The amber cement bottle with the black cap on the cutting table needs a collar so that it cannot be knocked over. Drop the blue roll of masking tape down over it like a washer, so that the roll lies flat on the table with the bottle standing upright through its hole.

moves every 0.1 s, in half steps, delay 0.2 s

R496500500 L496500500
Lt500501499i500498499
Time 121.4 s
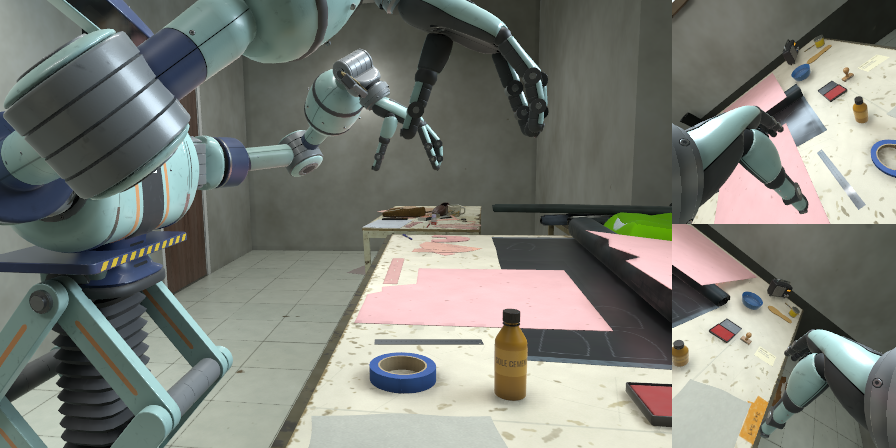C508 R531495387500600500598500481096t515488623i521606624m504606625r487607622e454493347 L532509521500600501402499518096t515512623i521394624m504394625r487393622e473503588

Lt500508497i500491496m500495498r500498499
Lt499515492i500485492m500486492r500491495
Lt501520487i500479486m500484489r500485490
Lt501517486i500482485m500485488r500483488
Lt499509491i500489489
Lt499504495m500492493r500492494
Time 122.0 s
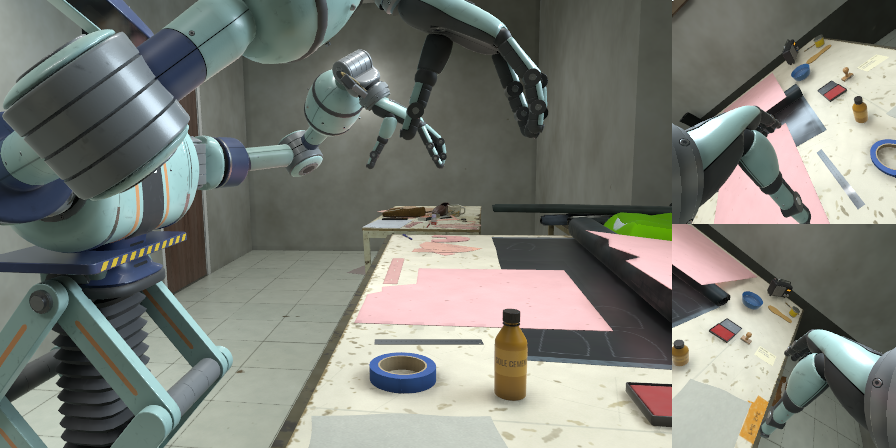C508 R531496387500600500598500481096t515488623i521606624m504606625r487607622e454493347 L532509521499600501402499518096t515530614i521378616m504380617r487382615e473503588

Lr500494495
Li500499499
L496504497497500499500
L493516492495500498500
L490536482490498499500
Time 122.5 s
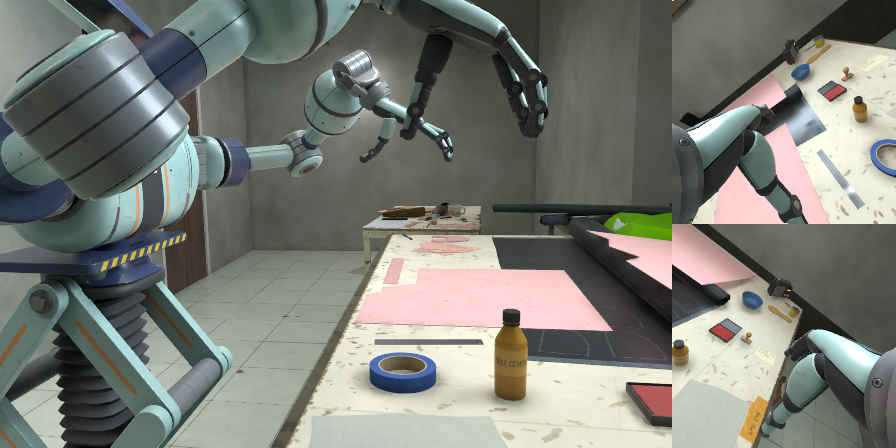C508 R531496387500600500598500481096t515488623i521606624m504606625r487607622e454493347 L532509521499600501402499518096t515536606i521370607m504370608r487370605e473503588

L486554474483498498500
L486566469474496498500
L484572466470496498500
L483574468467496498500
L484572470466496496500
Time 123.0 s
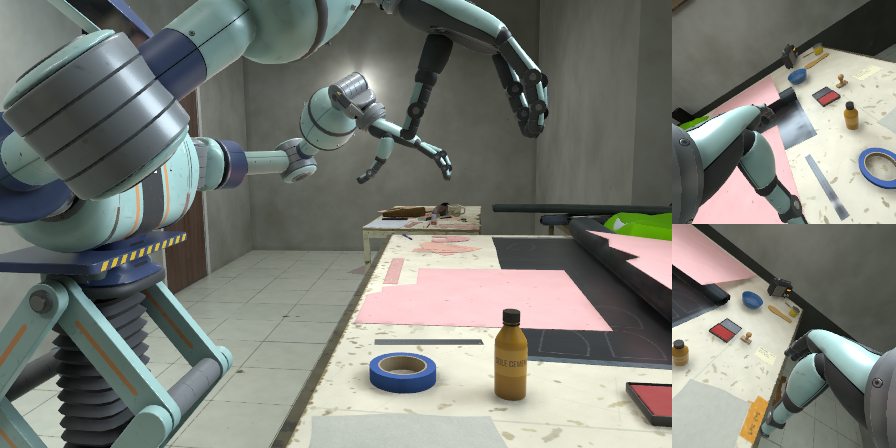C508 R531496387500600500598500481096t515488623i521606624m504606625r487607622e454493347 L530523514501599485401504515096t515536606i521370607m504370608r487369605e466510593

L485566472464494497500
L485564472464494497500
L486564474466496496500
L486564474467496498500
L483564473467496498500
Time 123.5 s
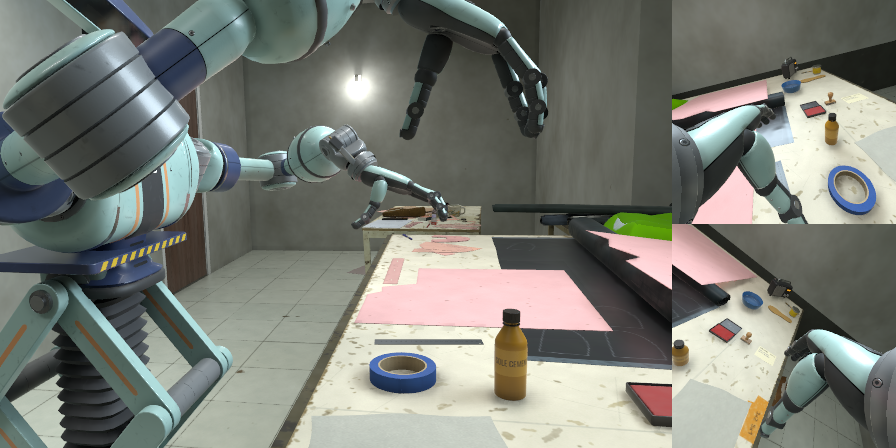C508 R531496387500600500598500481096t515488623i521606624m504606625r487607622e454493347 L527542504506589455401511508096t515536606i521370607m504370608r487369605e455515600

L483566473466496496500
L484572470466496496500
L483576468467496498500e509560484
L483580468468496499500
L482584467470496498500
